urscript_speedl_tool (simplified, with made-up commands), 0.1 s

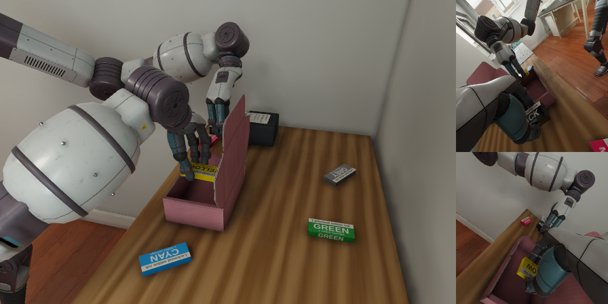R -84 410 626, 12 99 -1, 27 -2 96, 37, tips 21 25 153, 30 82 154, 6 83 154. L -18 409 826, 11 99 -6, 28 3 96, 37, tips 20 -26 153, 30 -83 154, 6 -84 155. Base. Camera 534, -1 51 86, 100 1 0

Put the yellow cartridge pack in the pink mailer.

right: speedl(in_tool([0.008, -0.003, 0.146, 0.00, 0.00, 0.00]), a=5)
right: rq_move(207)
right: set_thumb([0.000, 0.000, 0.000])
right: set_index([0.000, 0.000, 0.000])
right: set_middle([0.000, 0.000, 0.000])
left: speedl(in_tool([0.000, 0.000, 0.000, 0.00, 0.00, 0.00]), a=5)
left: rq_move(208)
left: set_thumb([0.000, 0.000, 0.000])
left: set_index([0.000, 0.000, 0.000])
left: set_middle([0.000, 0.000, 0.000])
set_base([0.000, 0.000, 0.00])
